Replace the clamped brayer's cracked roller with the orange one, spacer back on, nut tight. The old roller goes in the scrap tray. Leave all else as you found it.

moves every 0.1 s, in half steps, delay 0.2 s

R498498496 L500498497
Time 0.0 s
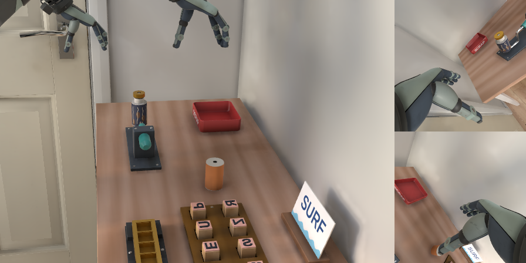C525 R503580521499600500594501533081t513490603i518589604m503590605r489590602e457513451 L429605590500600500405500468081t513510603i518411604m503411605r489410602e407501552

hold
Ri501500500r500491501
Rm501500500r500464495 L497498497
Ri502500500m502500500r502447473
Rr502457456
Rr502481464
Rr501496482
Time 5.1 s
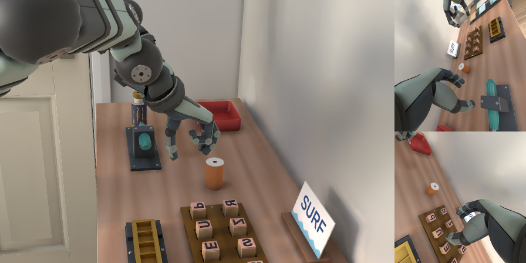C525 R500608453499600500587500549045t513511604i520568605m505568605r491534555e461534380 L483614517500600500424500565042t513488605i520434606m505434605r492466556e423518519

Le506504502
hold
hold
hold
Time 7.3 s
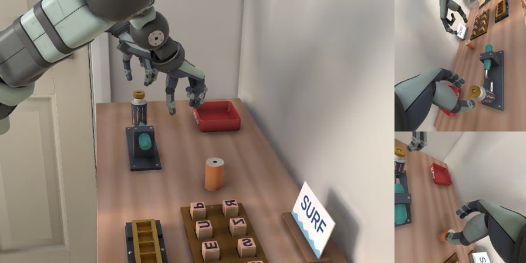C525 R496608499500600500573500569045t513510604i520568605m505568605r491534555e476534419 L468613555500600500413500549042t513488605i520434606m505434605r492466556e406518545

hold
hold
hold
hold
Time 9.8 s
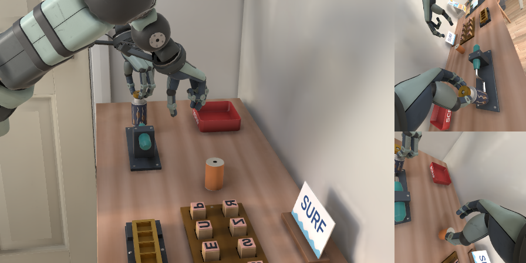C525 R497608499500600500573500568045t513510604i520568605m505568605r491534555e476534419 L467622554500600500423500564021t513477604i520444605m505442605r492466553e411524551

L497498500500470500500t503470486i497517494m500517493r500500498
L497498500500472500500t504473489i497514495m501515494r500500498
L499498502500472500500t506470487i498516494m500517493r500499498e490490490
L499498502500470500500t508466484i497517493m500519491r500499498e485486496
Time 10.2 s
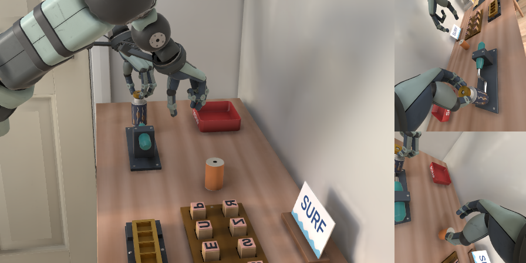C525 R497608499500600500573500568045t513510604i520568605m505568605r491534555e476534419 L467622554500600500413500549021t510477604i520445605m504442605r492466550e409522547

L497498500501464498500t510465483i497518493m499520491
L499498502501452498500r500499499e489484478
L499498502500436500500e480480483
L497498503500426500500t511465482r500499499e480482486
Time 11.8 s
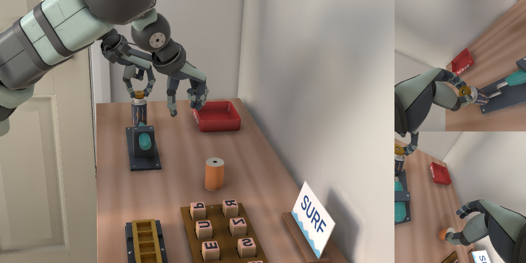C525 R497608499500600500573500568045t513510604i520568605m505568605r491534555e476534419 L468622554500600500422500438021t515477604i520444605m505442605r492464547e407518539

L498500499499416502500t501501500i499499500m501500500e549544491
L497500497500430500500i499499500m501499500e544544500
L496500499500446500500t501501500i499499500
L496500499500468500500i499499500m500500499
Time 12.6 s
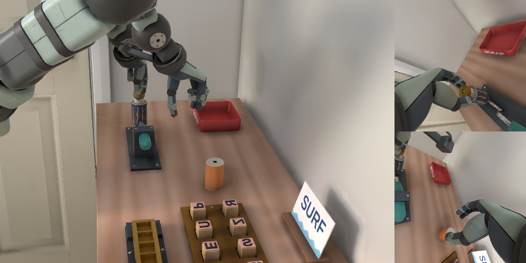C525 R497608499500600500573500568045t513510604i520568605m505568605r491534555e476534419 L468622554500600500491500400028t515480604i520440606m506439605r492464547e418528538

L496498502500600500500t499502500i501498500m500499500r500501505
L496500502500608500500t499501500r500501504
L496500502498606499500r500501504
L496500502498608499500i500501500m500501500e437492588
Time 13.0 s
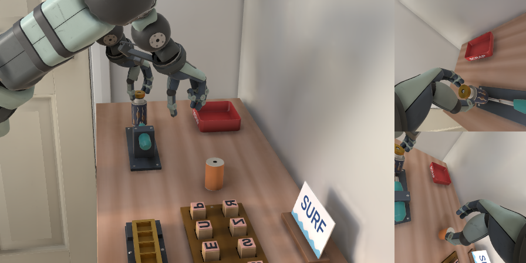C525 R497608499500600500573500568045t513510604i520568605m505568605r491534555e476534419 L467622553499600500434500425041t514486604i520433605m506432605r492466552e408522551

L496500502500610500500e450494555
L497496500500612500500e461510556
L499496502498614499500
L499498504498612499500
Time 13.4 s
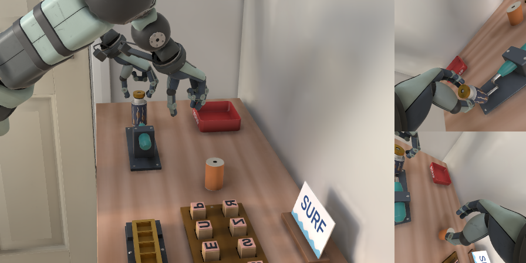C525 R497608499500600500573500568045t513510604i520568605m505568605r491534555e476534419 L467622554499600500401499485041t513487604i520434605m506434605r492466555e398520562

L499500504498612499500
L499500502500614500500
L498498499500612500500t499499500i500501500
L498498499500612500500t499495500i500505500m500504500
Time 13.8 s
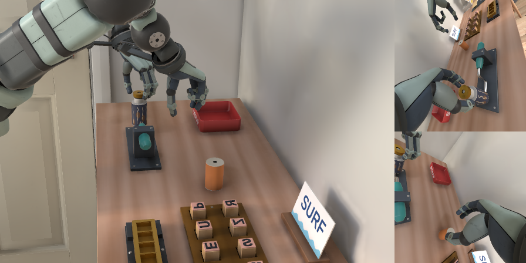C525 R497608499500600500573500568045t513510604i520568605m505568605r491534555e476534419 L467622554500600500430500571040t513487604i520434605m506434605r492466555e398530575

L497500500500608500500i500508500m500508500
L496500499500590500500t500496500i500504500m500509500
L496500499500564500500t500496500i500504500m500504500
L496498499500534500500i500504500m500499500
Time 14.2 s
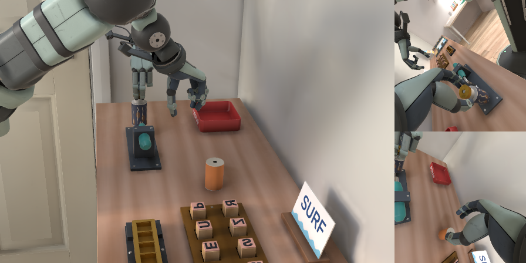C525 R497608499500600500573500568045t513510604i520568605m505568605r491534555e476534419 L468622554500600500495500600033t512484604i520439605m506437605r492466555e408537573

Lt500497500
L496498502500482500500t500501500i500499500m499500500
L497498500500456500500t501489498i499504499m500506499r500500499
L496498499500426500500t502482495i499508498m500510497r500500497
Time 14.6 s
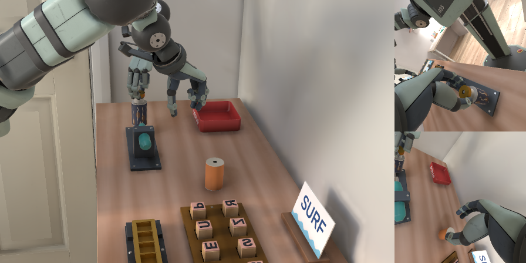C525 R497608499500600500573500568045t513510604i520568605m505568605r491534555e476534419 L467622554500600500524500597027t512481604i520443605m506440605r492466555e413541571

L496498499500402500500t502481495i499509498m500510497
L496498499500390500500t502479493i499510497m499511496
L496498499500388500500t503476491i498512496m499512495r500500498
L497498497500388500500t504475490m500513495r500500498e454462499
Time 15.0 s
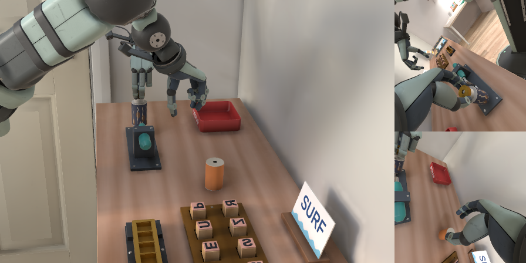C525 R497608499500600500573500568045t513510604i520568605m505568605r491534555e476534419 L467622554500600500466500594023t512478604i520443605m505442605r492466553e402532574

L498498499500388500500t505472489i498515495m500516494r500500498
L498498499500388500500t505471488i498516495r500500498
L497498497502388501500t504475490i498514496m499515495r500500498
L497500497502390501500t503478492i497512497m500512496r500499498e533474429
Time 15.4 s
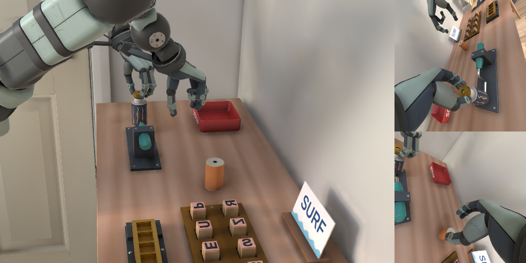C525 R497608499500600500573500568045t513510604i520568605m505568605r491534555e476534419 L467622554500600499407500537021t512477604i521444605m505442605r492466550e395523570

L498500499503392500500t503483495i498510498m500511497r500499498e545498446
L498500499502392501500t502487496i498508498m500509497e560514443
L498500499502390501500t502489497i498507498m500508497r500499499
L498500499502386501500t501492498i498506498m500506498
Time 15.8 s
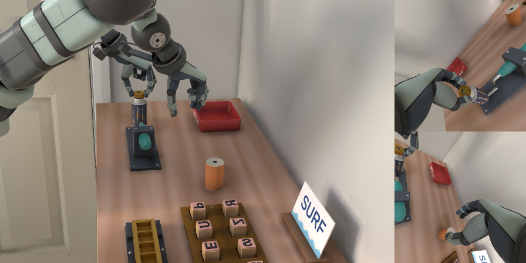C525 R497608499500600500573500568045t513510604i520568605m505568605r491534555e476534419 L467622554500600500406500467022t512477604i520443605m505442605r492465548e400520560

L497498497500388500500t500493499i499505499m500505499
L497498497500408500500t500497500i500502500m500502500
L497500497500432500500t500499500i501500500m500501500r500501500
L497500497500462500500t500500499m500500499
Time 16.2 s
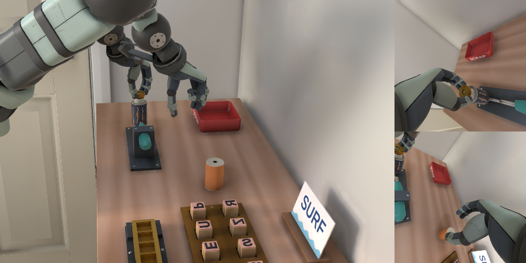C525 R497608499500600500573500568045t513510604i520568605m505568605r491534555e476534419 L468621554500600500468500405024t513478604i520443605m505442606r492465547e416526540

Li500499500m500500499
Lt500501500m500499500
L496500499500500500500t500503500i499498500m500498500
Lt500506501i499494500m500495500r500500502
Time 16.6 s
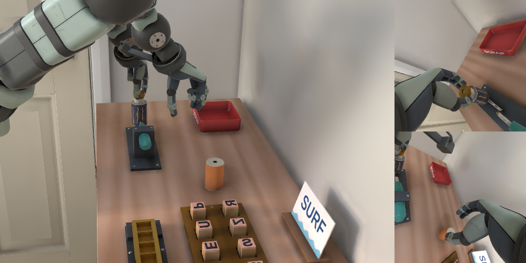C525 R497608499500600500573500568045t513510604i520568605m505568605r491534555e476534419 L468622554500600500491500400026t513479604i521441606m505440605r492465547e418528537

Lt500507500i499492499m500493499r500501504
Lm500495500r500500506
Lt500503500i500498500m500499500r500501505
L499498502500502500500i500501500r500500504
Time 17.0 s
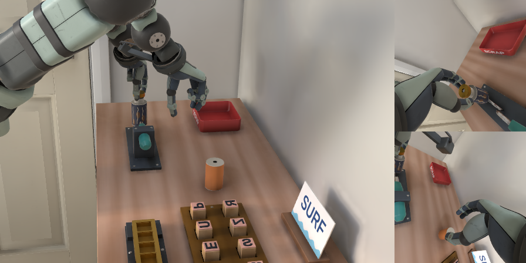C525 R497608499500600500573500568045t513510604i520568605m505568605r491534555e476534419 L467622553500600500491500400038t513485604i520434605m505434605r492466550e418528537

L499498502500518500500e494496516
L500498503498540499500
L497498503498568499500
L496498502500594500500
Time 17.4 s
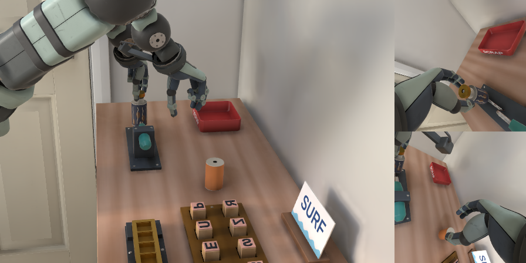C525 R497608499500600500573500568045t513510604i520568605m505568605r491534555e476534419 L468622553499600500485500401041t513487604i520434605m505434605r492466555e418528538

L494498501500606500500
L494498501498608499500
L494500501498610499500e435492591
L496500502498610499500e446494559
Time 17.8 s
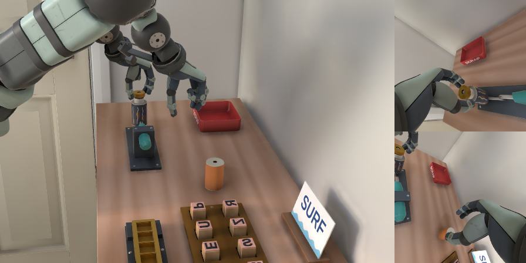C525 R497608499500600500573500568045t513510604i520568605m505568605r491534555e476534419 L468622554499600500430500429040t513487604i520434605m505434605r492466555e408522550

L497498500498610499500e461506553
L497496500498612499500
L497498503500612500500
L498500506500612500500
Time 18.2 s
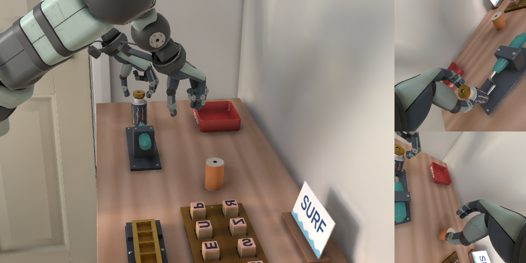C525 R497608499500600500573500568045t513510604i520568605m505568605r491534555e476534419 L467622553500600500401500513040t513487604i520434605m505434605r492466555e395522569

L499500504498612499500
L499498502498612499500t500499500m500501500
L498500499500612500500t500496500i500504500m500504500
L498500499500612500500t500495500i500507500m500505500
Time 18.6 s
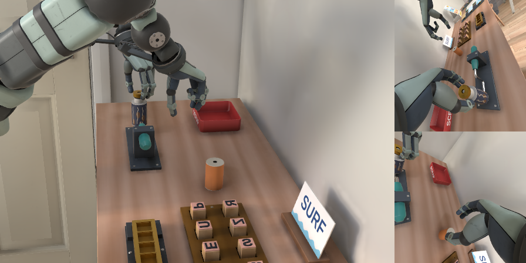C525 R497608499500600500573500568045t513510604i520568605m505568605r491534555e476534419 L467622555500600500443500582040t513487604i520434605m505434605r492466555e401531575

L497500500500594500500t500495500i500504500m500505500
L497498500500568500500t500496500i500504500m500505500
L497498500500538500500t500496500i500504500m500505500
L496498499500514500500t500496500i500504500m501500500
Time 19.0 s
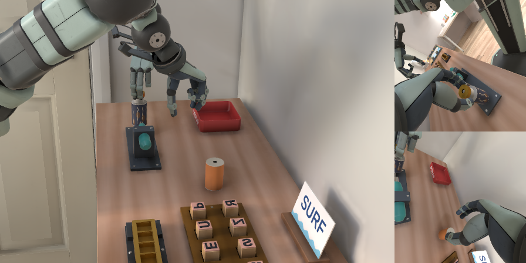C525 R497608499500600500573500568045t513510604i520568605m505568605r491534555e476534419 L468622555500600500508500600031t513483605i520439605m505439605r492466555e411539572

L494498501500488500500t500495499i500502500m500503499
L496500502500462500500t501482494i499508497m500509496r500500498
L496498502500432500500t503472489i498513496m499515494
L496498499500406500500t503477492i498511497m499513495r500500497
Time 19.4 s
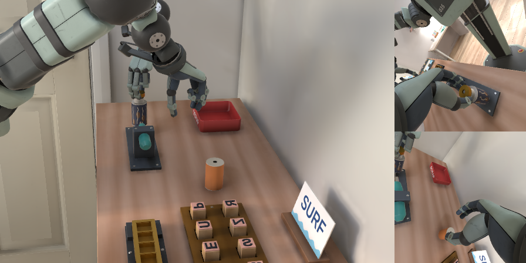C525 R497608499500600500573500568045t513510604i520568605m505568605r491534555e476534419 L468622554500600500518500598025t512479604i520442605m505441605r492466555e412540571

L494498498500394500500t504475490i498514496m499515494
L494498498500388500500t504473489i498515496m500516494r500500498e439456512
L497498497500388500500r500500498
L497498497502388501500r500500498
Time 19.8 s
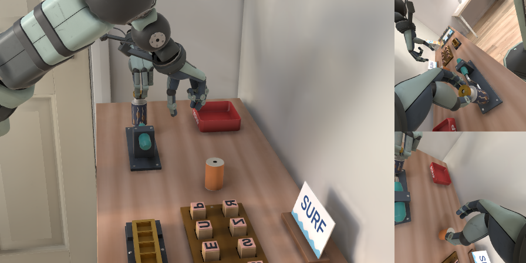C525 R497608499500600500573500568045t513510604i520568605m505568605r491534555e476534419 L467622554500600500450500587022t512477604i520443605m504442605r492466552e399530575

L497498497502388501500t504475490i498513496m500513495r500500498
L498498496502390501500t503479493i499511497m500512496r500500498
L498498496500390500500t503483495i499509498m500510497r500499498e529474430
L500500497501392498500t503485496i499508498m500509497e542496446
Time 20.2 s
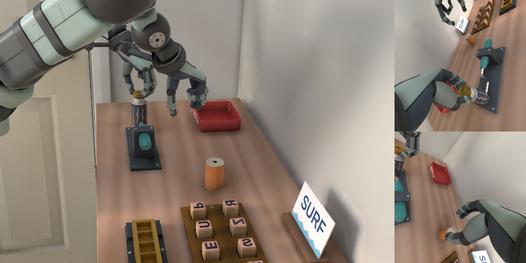C525 R497608499500600500573500568045t513510604i520568605m505568605r491534555e476534419 L467622554500600500402500521022t512477604i520443605m505442605r492466549e396521566

L500498497503392500500t503488496i498506498m500508497e558512449
L501498498502390501500t502489497m500507498r500499499
L501498498500386500500t502490498i499506499
L501498498502386501500t501486497i499506499m500507498
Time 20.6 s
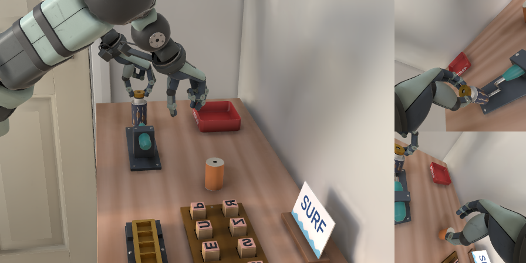C525 R497608499500600500573500568045t513510604i520568605m505568605r491534555e476534419 L467621554500600500412500453023t513477604i520442605m505442605r492465548e403521558

L501498498500404500500t501493498i500503499m500503499
L501498498500426500500t501499500i500499500m500499500r500501501
L500498500500456500500t501500500
L498498499500482500500t501500500i500498500m500499500
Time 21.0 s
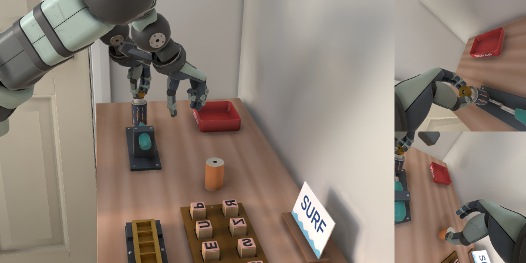C525 R497608499500600500573500568045t513510604i520568605m505568605r491534555e476533419 L468621554500600500478500403024t512479604i520443605m505442605r492464547e417527539

L497500497500508500500t501500500
L497500497500534500500t501501500i500498500m500499500
L497500500500564500500t501505499i500495500m500495499e470476540
L494500501498592499500t500507500i500494500m500493499r500501504
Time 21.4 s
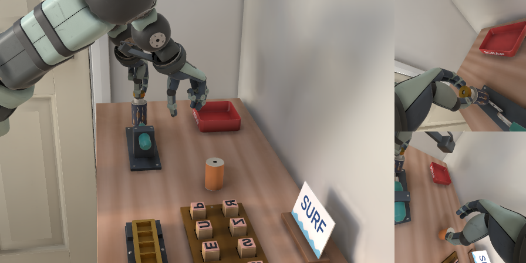C525 R497608499500600500573500568045t513510604i520568605m505568605r491534555e476533419 L468621554500600501488500401027t512480605i520441605m505440606r492465548e418528538

L494500501497606500500m500495500r500501505
L494498501500608500500r500501505
L494500501500608500500r500500504e437490588
L494500501498610499500m500501500e442492567
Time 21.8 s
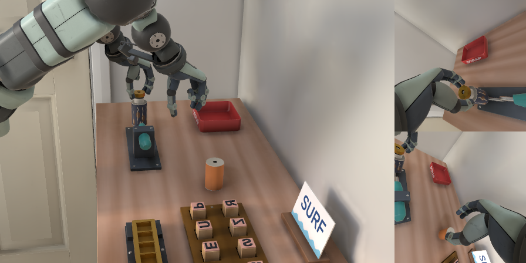C525 R497608499500600500573500568045t513510604i520568605m505568605r491534555e476534419 L468621554499600500426500433039t513486604i520435605m505434605r492466552e405521554

L496498502498612499500e454502556
L496496502500612500500
L497498503500614500500
L499500504498614499500
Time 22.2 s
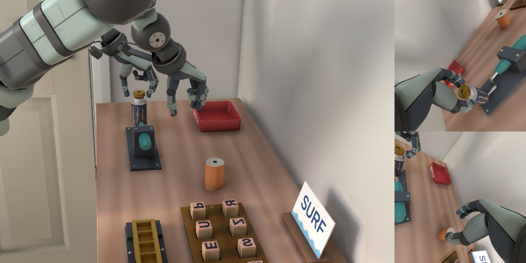C525 R497608499500600500573500568045t513510604i520568605m505568605r491534555e476534419 L467622554500600500400500497040t513487605i520435605m505434605r492466555e397520564

L497500503498614499500
L499500502498612499500
L500500500500612500500t500496500i500503500m500504500
L498498499500612500500t500495500i500505500m500505500
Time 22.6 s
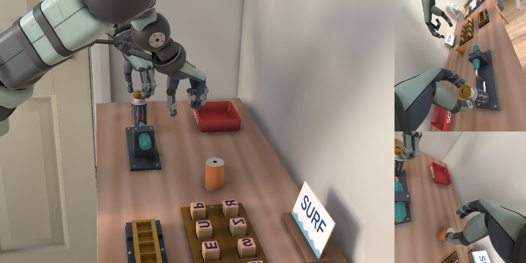C525 R497608499500600500573500568045t513510604i520568605m505568605r491534555e476534419 L467621554500600500440500580040t513487605i520435605m505434605r492466555e400531575

L497498500500598500500t500495500m500505500
L497500500500572500500t500495500i500504500m500505500
L496500499500544500500t500496500i500504500m500505500
L494498501500520500500t500495500i500505500m500499500
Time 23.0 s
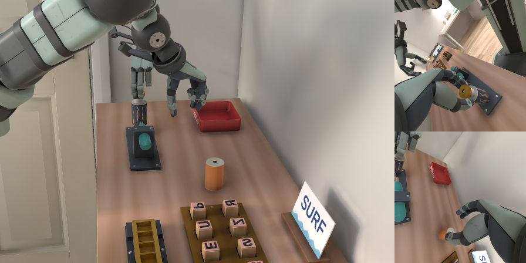C525 R497608499500600500573500568045t513510604i520568605m505568605r491534555e476534419 L468621555500600500511500599031t513483605i520439605m505439605r492466555e412540571

Lt500492498i499503499m500504498
Lt502480493i498509497m500510496r500500498
Lt502478492i498511497m500513496
L497498500500486500500t503474489i498514496m499516494r500500497
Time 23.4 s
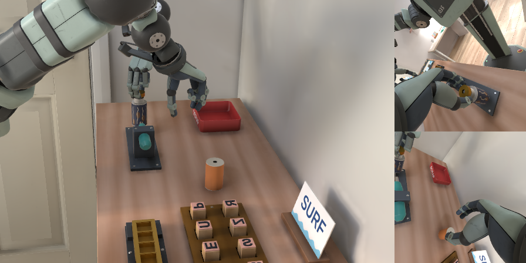C525 R497608499500600500573500568045t513510604i520568605m505568605r491534555e476534419 L468621554500600500526500597024t512478604i520442605m505441605r492466555e414541571

L494498501500466500500t504470487i498517495m499518493
L494498501500440500500t503477491i498513496m500513495r500500498
L496498499500412500500t502482494i499510497m501511496r500500498
L496498499500394500500r500500498
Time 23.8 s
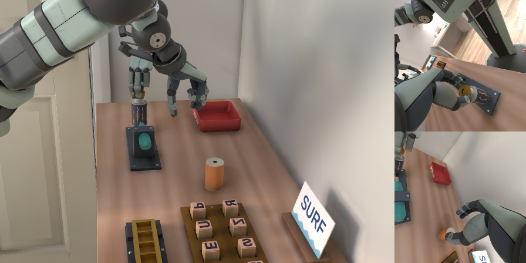C525 R497608499500600500573500568045t513510604i520568605m505568605r491534555e476534419 L467621555500600500508500600021t513476604i520443605m504442605r492466552e409538573

L494498498500388500500t502481493r500500498e437456513
L495498496502388501500
L497498497502388501500t502482494i498508498m500510496r500499498
L497498497500388500500t503483494
